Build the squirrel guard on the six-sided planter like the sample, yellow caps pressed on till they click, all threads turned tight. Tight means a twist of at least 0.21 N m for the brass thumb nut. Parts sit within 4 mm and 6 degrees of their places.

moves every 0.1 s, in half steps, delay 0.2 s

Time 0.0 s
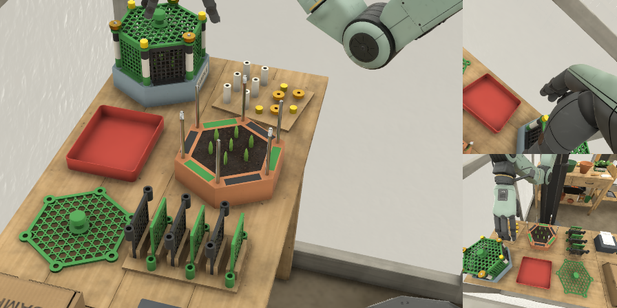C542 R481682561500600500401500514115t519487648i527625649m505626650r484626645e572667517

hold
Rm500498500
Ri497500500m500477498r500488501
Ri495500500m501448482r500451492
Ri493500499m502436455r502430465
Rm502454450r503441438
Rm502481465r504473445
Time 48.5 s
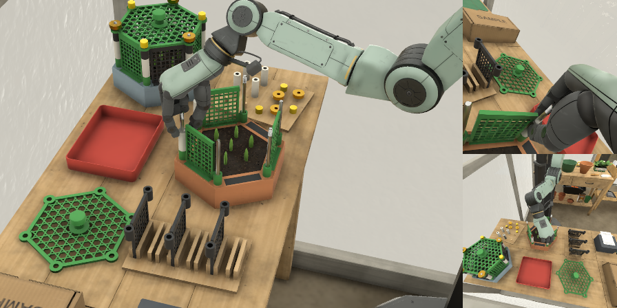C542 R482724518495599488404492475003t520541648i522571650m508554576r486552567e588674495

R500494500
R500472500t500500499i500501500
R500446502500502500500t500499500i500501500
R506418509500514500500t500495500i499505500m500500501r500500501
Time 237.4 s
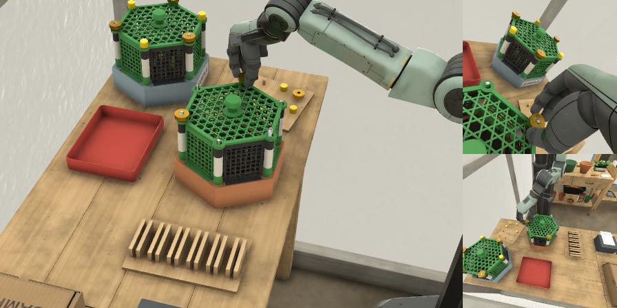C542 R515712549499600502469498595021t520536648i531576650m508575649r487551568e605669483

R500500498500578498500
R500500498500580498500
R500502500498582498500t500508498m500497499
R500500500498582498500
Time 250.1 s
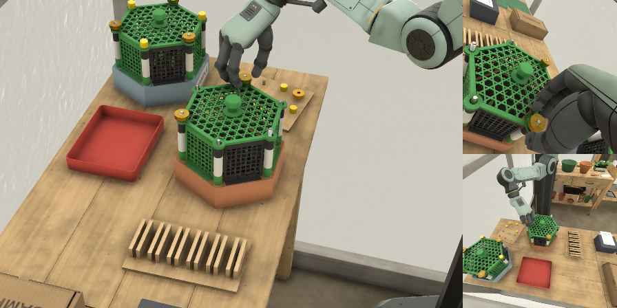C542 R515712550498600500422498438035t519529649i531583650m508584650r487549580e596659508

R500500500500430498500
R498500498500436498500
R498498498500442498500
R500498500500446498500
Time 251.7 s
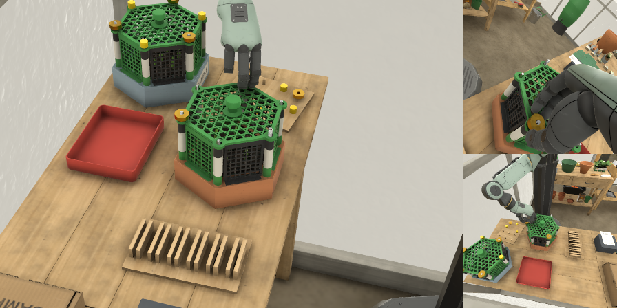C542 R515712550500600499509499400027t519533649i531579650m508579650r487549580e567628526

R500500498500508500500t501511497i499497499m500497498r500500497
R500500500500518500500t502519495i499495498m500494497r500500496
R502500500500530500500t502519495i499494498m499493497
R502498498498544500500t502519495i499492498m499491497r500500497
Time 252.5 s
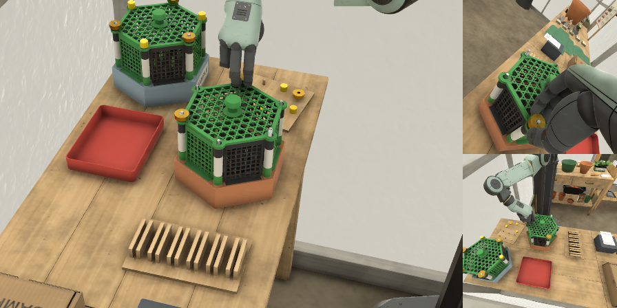C542 R515712550500600498470498405020t519536648i530575649m508576649r487549574e578641522

R502498498500578502500m500493498r500501497
R502498498500580502500t502513497i499496499m500494498r500501497
R502500498500582502500r500501497
R500500498500582500500
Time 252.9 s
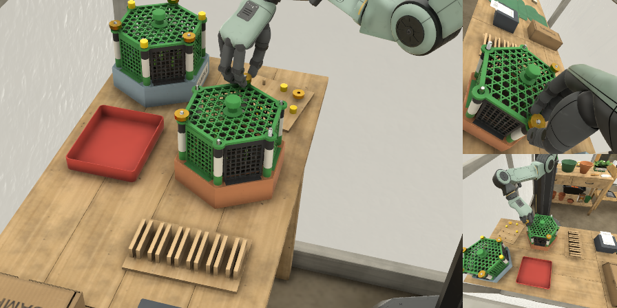C542 R515712550499600499423499436021t519536648i530575649m508576650r487550570e592655512

R500498498500576500500t502512497i500495499r500502499
R500498498500572502500t502511497
R500500498502568502500
R502498498502566500500i499496499
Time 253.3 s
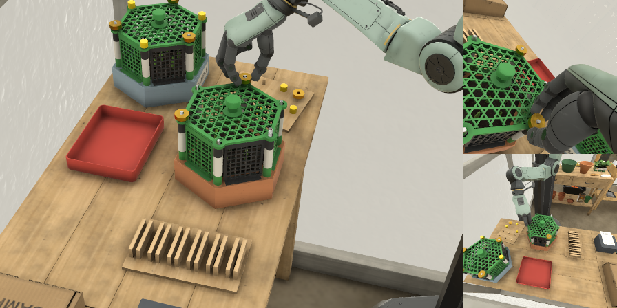C542 R515712549499600499401499490021t519536648i530575650m508577650r487551568e603665498

R500498498502564500500t502510498
R500500498502562500500t502509498
R500498498502560500500
R500498498500558500500
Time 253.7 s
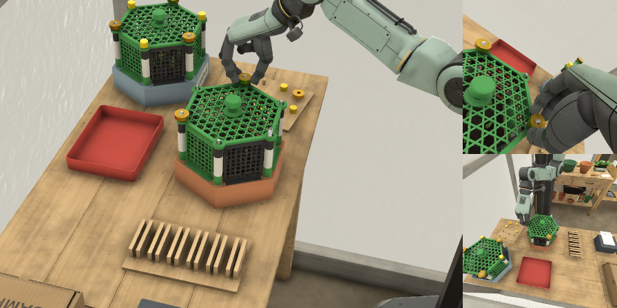C542 R515712549499600500408499539021t519536648i530576650m508577650r487552568e610670488

R500500498500558500500t502508498
R500500498502560500500
R502498498502560500500
R500498498502560500500
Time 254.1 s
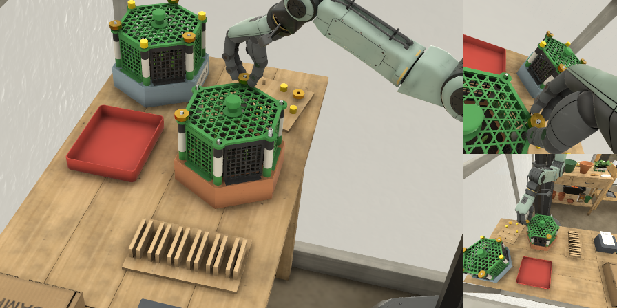C542 R515712549499600500434499576021t520536649i530576650m508577650r487552568e610670483

R500500498502564498500
R500500498500568498500
R500500498500572498500
R500500498500576498500
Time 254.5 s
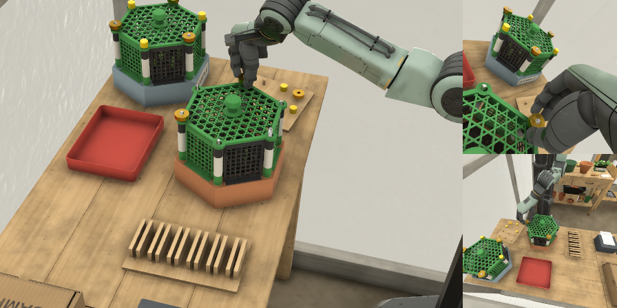C542 R515712549499600501477498597021t520536649i530576650m508577650r487552568e605669483

R500500498500580498500
R500500498500582498500t499509498
R500500500500582498500
R500498500500580498500
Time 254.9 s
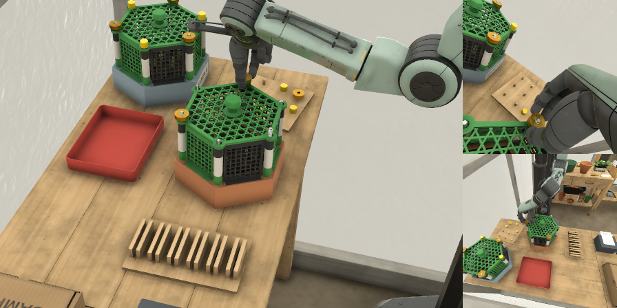C542 R515712549500600502536499593021t521536649i530576650m508577650r487552568e590664486

R502498498500566498500
R502498498498546498500
R502498498498526498500
hold
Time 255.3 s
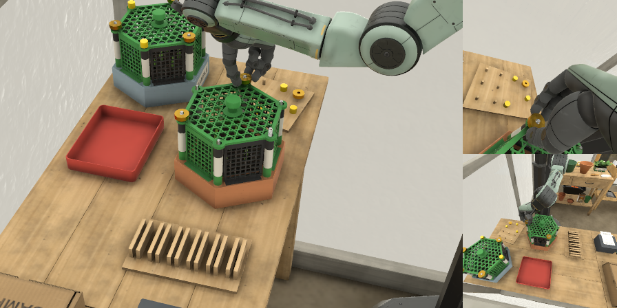C542 R514712549501600502579498561021t520536649i530576650m508576650r487552568e573652493

Rt500508498i500496499m500495498
hold
R502498498500500500500t499508498
hold
hold
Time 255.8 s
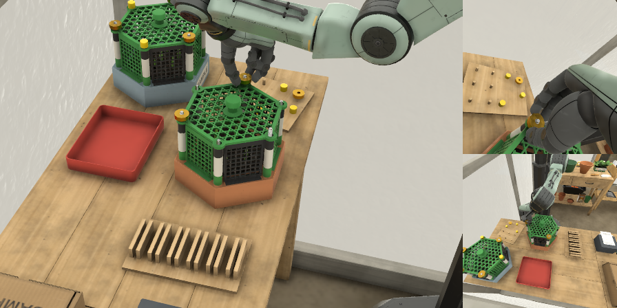C542 R514712549502600501584498555021t520535649i531576650m508576650r487552568e569649495

hold
Ri499497499
Rt499504499i499498499m500498499
R502500500500494502500t500499500i500501500m500501500
R502498500500486502500
R502498498500474500500i500501500m500501500
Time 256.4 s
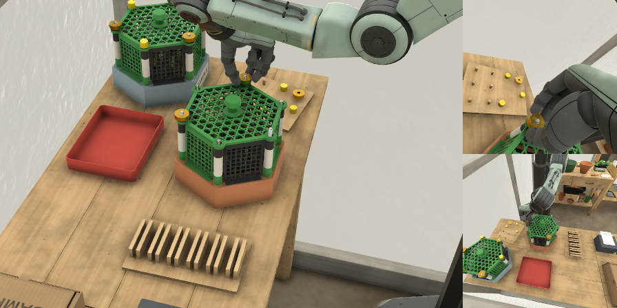C542 R514712549502600501584498555022t520535649i531576650m509577650r487552568e569649495

R500498498500450500500t499500500i500501500m500501500
R500498500500430500500t500499500i500501500m500502500
R502498500500420502500t500495500i500505500m500505500r500499501
R500500498500416502500t499495500i500506500r500498505
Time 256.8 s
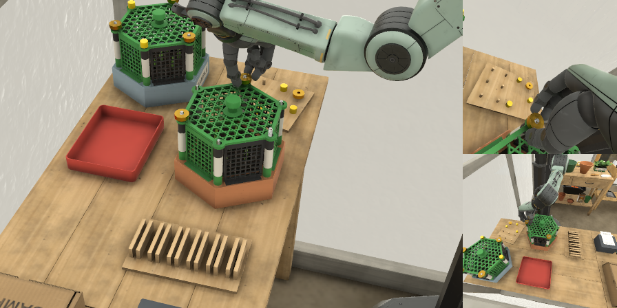C542 R515712549502600501565498576025t520534649i531578650m509578650r487552568e575654491

R500500500502418502500i499505500r500499506
R500498500502420502500i499501500r500499506
R502498500502424502500r500499506
R502500500500428502500i500499500r500498505
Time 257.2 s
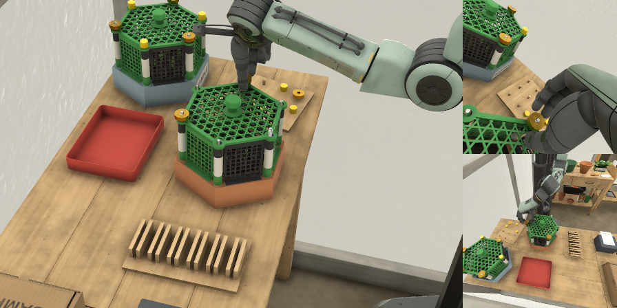C542 R515712549501600501508499600035t520529649i531584650m509583650r487550573e593665485

R500500502500432502500r500499504
R500498502500434502500
R500498502500438502500
R500498502500440502500
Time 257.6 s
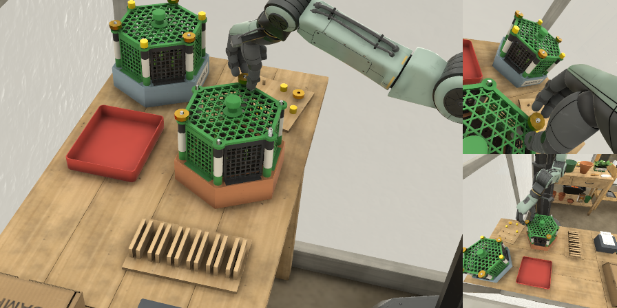C542 R515712549500600501455499589035t520529649i531583650m509583650r487549579e606669483

R500498502500440502500
R500500502500440502500
R500500502498440502500
R500500502498442502500
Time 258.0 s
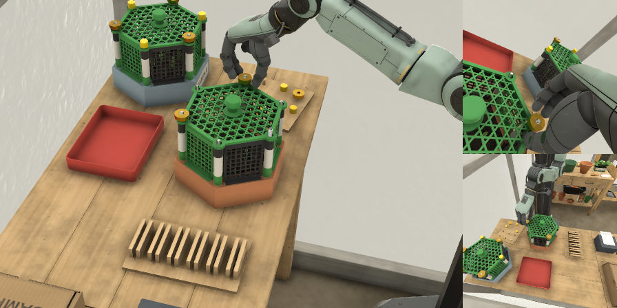C542 R515712549499600501419499559035t520529649i531583650m509583650r487549579e611670484

R500498502500440500500
R500498502500438500500
R500500502498434500500
R500500500498430500500
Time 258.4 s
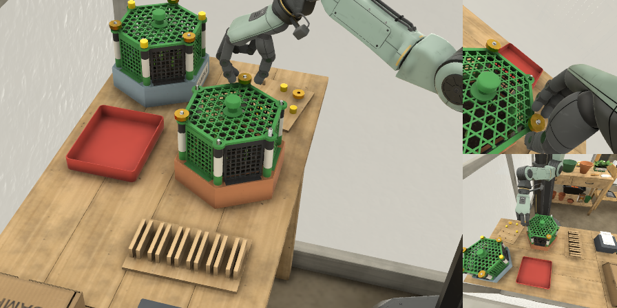C542 R515712549499600501401498516035t520529649i531583650m509583650r487549579e609669489

R500500502500426500500
R500500502500424498500
R498498500500422498500
R498498500498422498500
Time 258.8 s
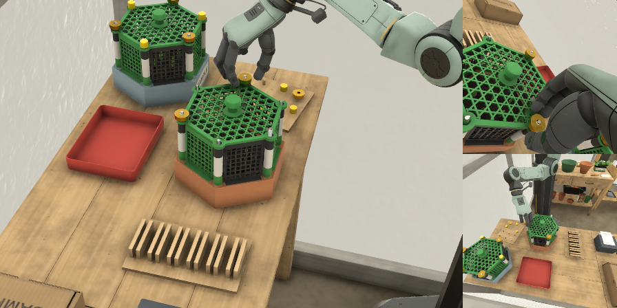C542 R515712549498600500407498462035t520529649i531583650m509583650r487549579e602664501

R500500502498422498500
R500498502500426498500
R500498500500430500500
R500498498500434500500
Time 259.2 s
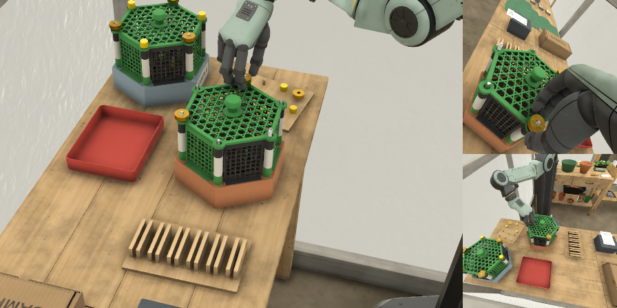C542 R515712549499600499445498417035t520529649i531583650m509583650r487549579e589653515

R500498500500440498500
R498498500502446498500
R498500500502456500500
R500500500500468500500
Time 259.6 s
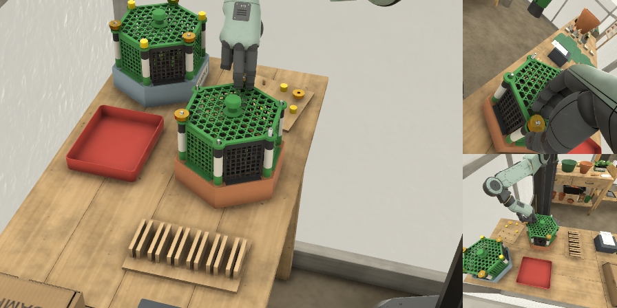C542 R515712549500600498491498400035t520529649i531583650m509583650r487549579e575638523

R500498500500482498500
hold
hold
hold
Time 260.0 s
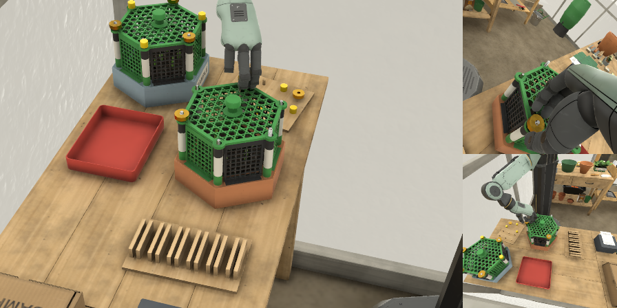C542 R515712549501600498512498401035t520529649i531583650m509583650r487549579e566625527

R500500498t500503500i500498500m500498500
R500502498t500506500i500495500m500495500
Ri500495500
Rt500502500i500495500m500495500
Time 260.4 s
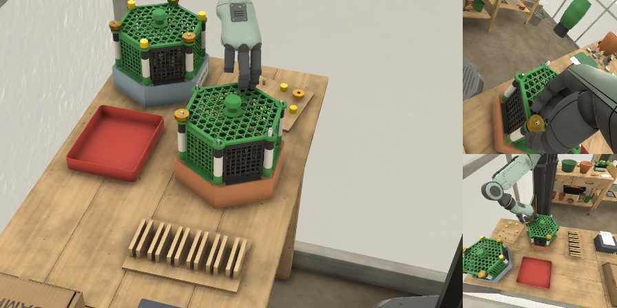C542 R515712549501600498511498401033t520530649i531582650m509582650r487549579e566625527

R500500500500502500500t500503499i500499500m500499500
R500500500500506502500t501511497i499496498m499497498r500500498
R500500500500516502500t501518495i499494498m499494497r500500496
R502500498500528500500t501520494i499492497m499493497
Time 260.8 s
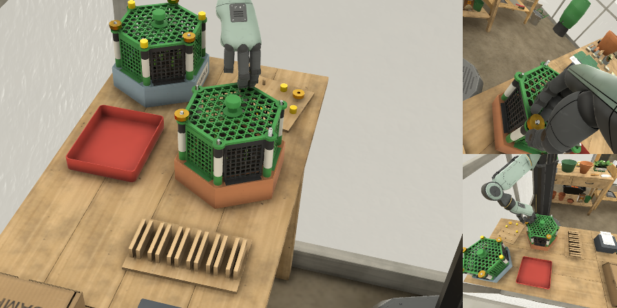C542 R514712550500600498510498401025t520533649i531577650m509577650r487549579e566625527

R502500498500542500500t502521494i499491498m500493498r500500497
R501498496500550500500r500500497
R501498496500556500500t503520494m500493498r500500497
R501500496500562500500t503519494r500500497
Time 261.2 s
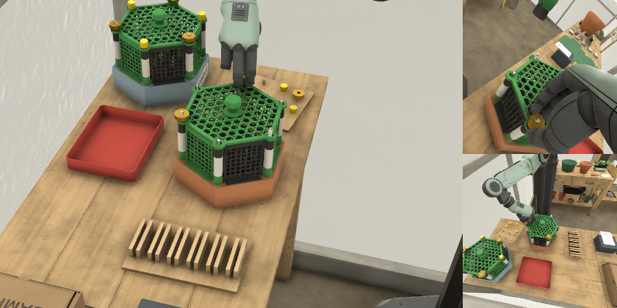C542 R514712550500600499485499401020t519536648i531576649m508575649r487549575e573636524

R501500496500568500500t503518495i499493498m500494498r500501497
R502500498498574502500t503516495m500495498r500501497
R501500496500580502500t503515496i499494498m500496498r500501497
R501498496500582502500t503514496i499495498r500501497
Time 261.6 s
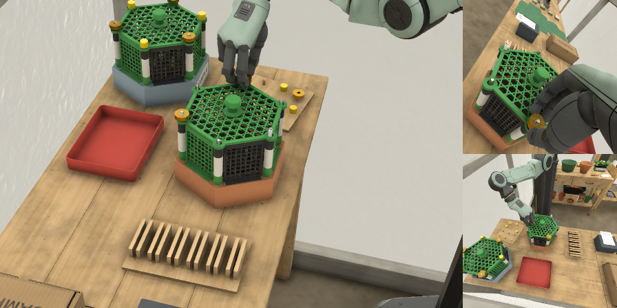C542 R515712550500600499440499420020t519536648i531576649m508575649r487549571e586650517

R501498496500582502500m500496499
R501500496500580500500r499502499
R501498496500576500500t504515496i499493498m500495498
R499498496500572502500
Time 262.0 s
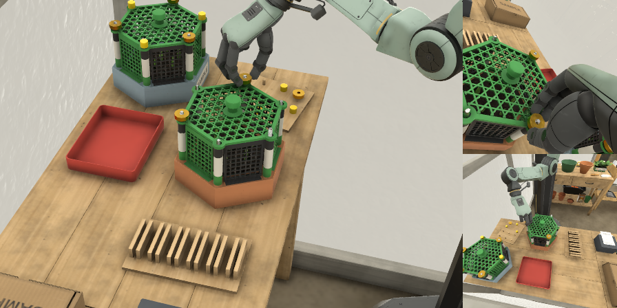C542 R515712550499600500405499470021t519536648i530576649m508575649r487551568e600663503

R499498496500568502500
R499498496502564500500
R499498496502562500500
R499498496502562502500
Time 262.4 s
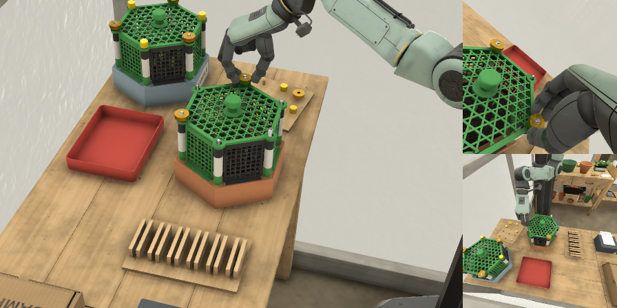C542 R515712550499600500403499523021t519536648i531576649m508576649r486552568e608669491

R497498496500560502500
R497498496500558500500
R497498496502560500500
R497498496502560500500
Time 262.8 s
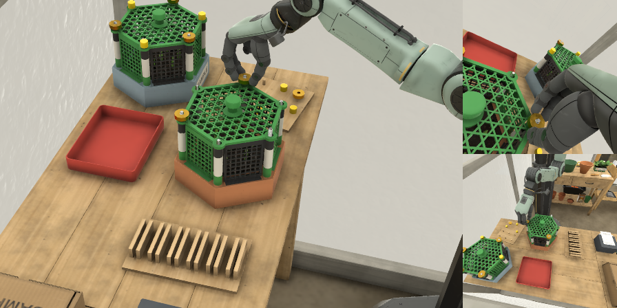C542 R515712549498600500423499564021t519536648i531577649m508576649r486552568e611670484

R497498496500560500500
R498498498500564500500
R498498498500568500500
R498498498500570498500
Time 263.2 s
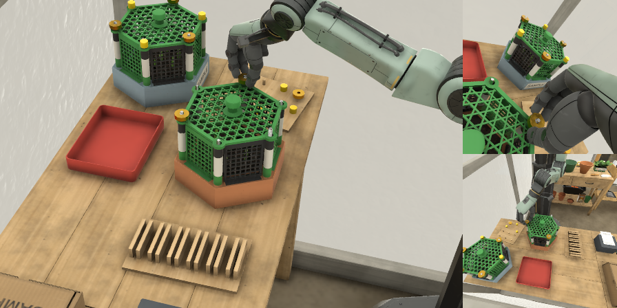C542 R515712549499600501460498592021t519537648i531577649m508576649r486552568e608670482

R496498499500576498500
R496498499500580498500
R498498498500582498500
R498498500500584498500
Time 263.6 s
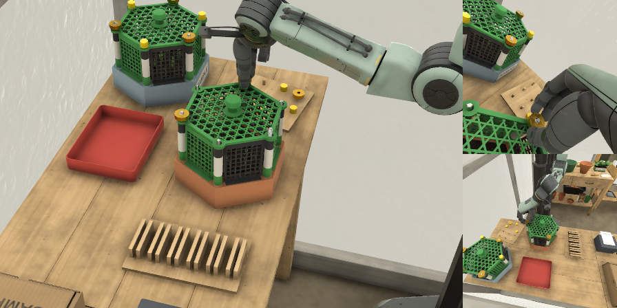C542 R515712549499600501515499599020t520537648i531577649m508576649r486552568e596666484

R498498500500584498500
R498498500500572498500
R498498500500554498500
R500498500500534498500
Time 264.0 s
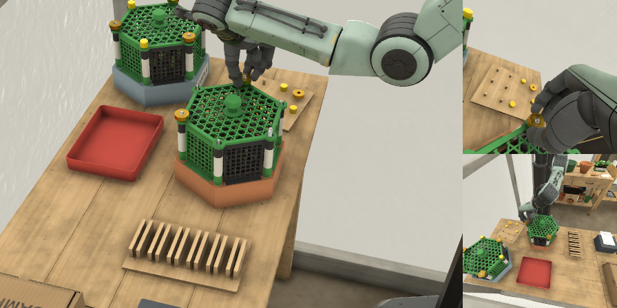C542 R514712549501600501570499571020t520537648i531577649m508575649r486552568e578656490

hold
hold
hold
hold
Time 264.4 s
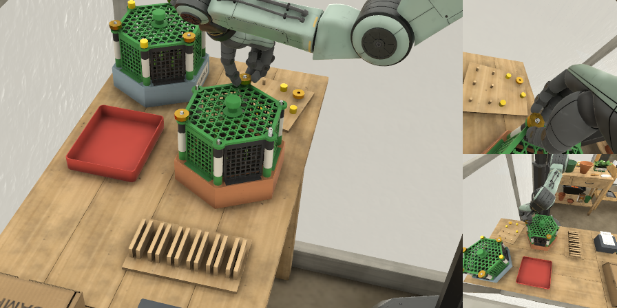C542 R514712549502600501583498555020t520537648i531577649m508575649r486552568e569649495

hold
R500496502
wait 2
Rt502511497i499494498m499496498
R502498502500498502500t501504499i500498499m500499499
R502496502500488502500t500499500i500501500m500501500
R500496500500474500500
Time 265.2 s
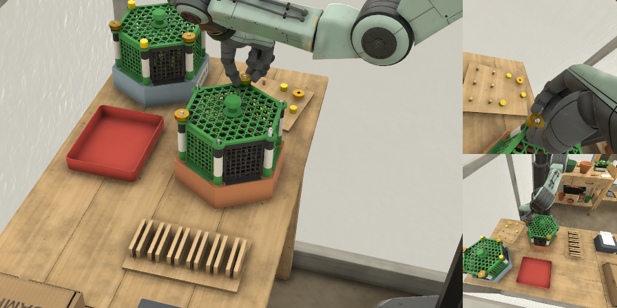C542 R514712549502600501583498556021t520536648i531577649m508575649r486552568e569649495

R500498498500452500500i500501500m500501500
R502498498500432500500t500499500i500501500m500501500
R502500498500422500500t500497500i500503500m500503500
R502500498502418500500t500495500i500504500m501505500
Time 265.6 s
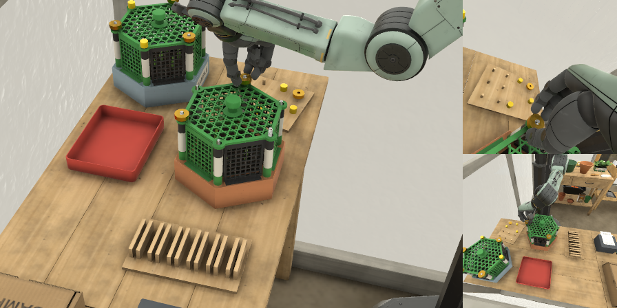C542 R514712549501600501564499577024t520535648i531578649m508577649r486552568e575654492

R502500500502418502500t500497500i500502500
R502502500500420502500t500498500i500501500m500503500r500498505
R502502500500424500500t500499500i500501500m499501501r500499506
R502502500500428502500r500499506
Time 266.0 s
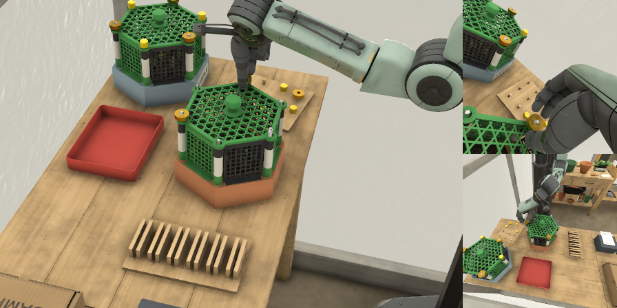C542 R515711549501600502507498600032t520531648i531582649m509582649r486552568e593665485

R502502500500432502500t499499500r501499506
R502502500500436502500r501498505
R500500500500438502500m500501500r500498504
R500500500498442500500
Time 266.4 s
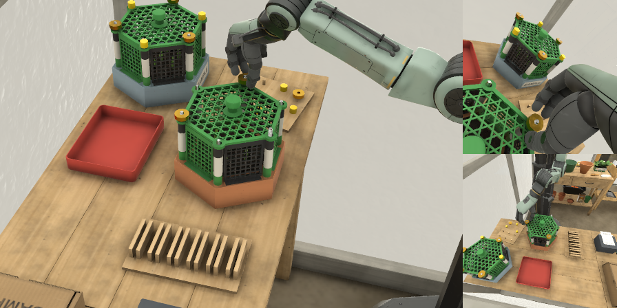C542 R515711549500600502454498589034t520530648i531583649m508583650r486550576e606670483

R502502500498448500500r500500502
R500502500498456502500
R500502500500468500500
R500500500500484500500
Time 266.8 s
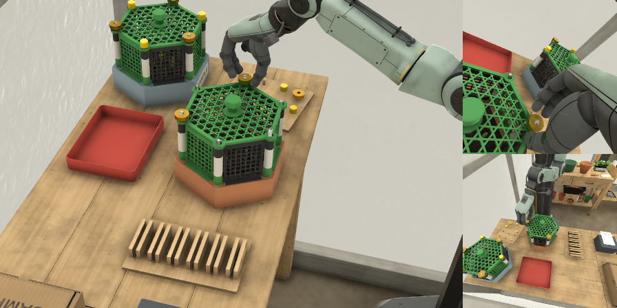C542 R515711549499600501421498562034t519530648i531583649m508584650r486548580e611670484

hold
hold
hold
hold
hold
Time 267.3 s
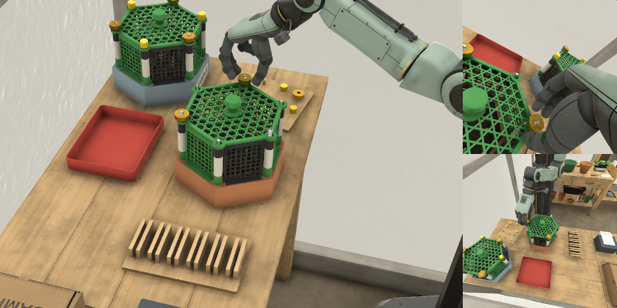C542 R515712549499600501415498553034t519530648i531583649m508584650r487549580e611670485

R500502500
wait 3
R500502500t500502500i500499500m500497500
R502504502t500504500i500497500m500495500
Rt500504500
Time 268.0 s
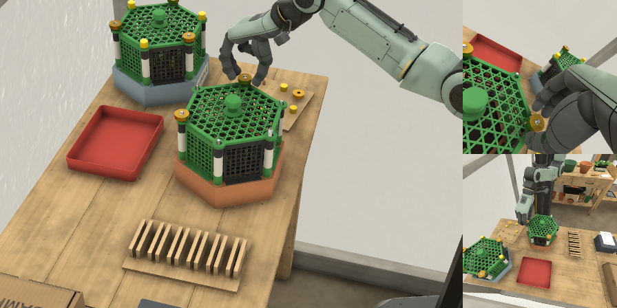C542 R515712549499600501415498553034t519530648i531583649m508583650r487549580e611670485

R500500500500502500500t500504500i500497500m500495500
R500498500500504500500t500503500i500497500m500495500
R500498500500508500500t500503500i500497500m500496500
R500500500500518500500t500499500i500497500m500501499
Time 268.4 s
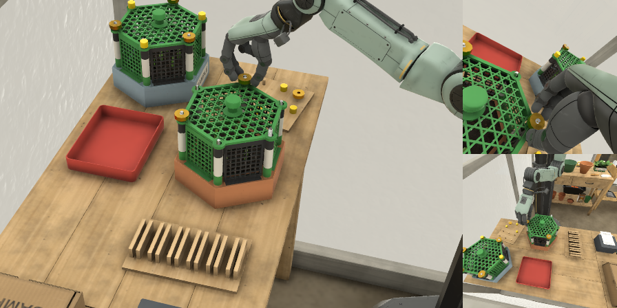C542 R515712549499600501416498554025t520534648i531579649m508578650r487549580e611670485

R500500498500530500500t500503499i499500500m500497499
R500500498500544500500t501512497i499496499m500493498r500500497
R500500500500552500500t502517495i499494498m500490497r500500496
R500500500500554500500t502517495i499492497
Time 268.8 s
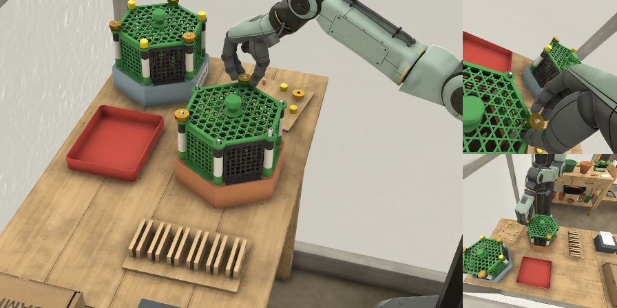C542 R515712549499600501427498568023t519535648i531578650m508577650r487549580e611670484

R500500500500556500500t502517495i499492498m500491496r500500497
R500500500500560500500t502518495i499492498m499490496r500500497
R498500500500564498500t502517495r500500497
R498500500500568498500t502516495m500491497r500500497
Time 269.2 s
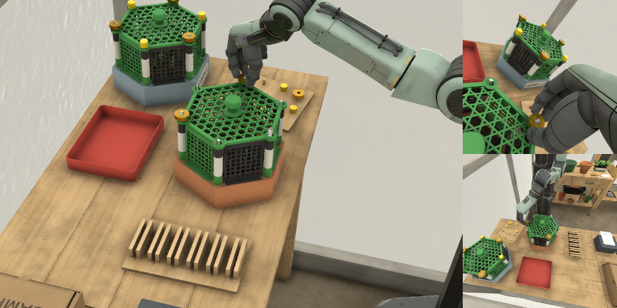C542 R515712549499600501462498592020t520537648i531577649m508575649r487549575e607670482

R500500500500570500500t501515496i498493498m500492497r500501497
R500500500500572500500t501514496i498494498m500493497r500501497
R498500500500572498500r500501497
R500500502500566498500t501513497r500501497
